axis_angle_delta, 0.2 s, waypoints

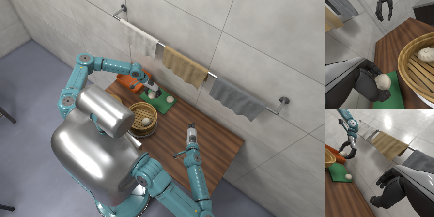R 417 -232 212, 51 29 -81, 70 41 59, 36, tips 15 22 124, 21 72 126, 4 72 126. L 502 109 155, 0 0 -100, -41 91 -1, 44, tips 15 -16 124, 21 -75 125, 4 -75 125. Base. Camera -128 -382 1372, 42 27 -87, 62 -79 6

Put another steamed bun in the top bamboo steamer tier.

right position: 0.0 0.0 0.0; gripper: 3.5; thumb: 0.0 0.0 0.0; index: 0.0 0.0 0.0; middle: 0.0 -0.1 0.0
left position: -3.1 -0.1 0.2; rotation: 0.06 0.04 -1.00 7.0; gripper: 2.9; thumb: 0.0 -0.5 -0.1; index: 0.0 0.3 0.0; middle: 0.0 0.2 0.0
base: 0.0 0.0 0.0
